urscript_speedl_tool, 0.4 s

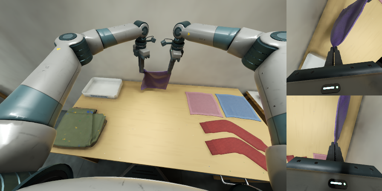R 187 402 588, -5 100 5, 9 -4 99, 3. L -14 406 608, 0 100 0, 55 0 -84, 4. Base. Head 5 48. Camera 1472, 0 75 66, 100 0 0

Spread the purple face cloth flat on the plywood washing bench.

speedl(in_tool([-0.001, -0.085, 0.073, -0.20, -0.09, -0.01]), a=5) # right
rq_move(255) # right
speedl(in_tool([-0.048, 0.060, 0.079, 0.00, 0.00, 0.00]), a=5) # left
rq_move(253) # left
set_base([0.000, 0.000, 0.000])
set_head([0.00, 0.00])
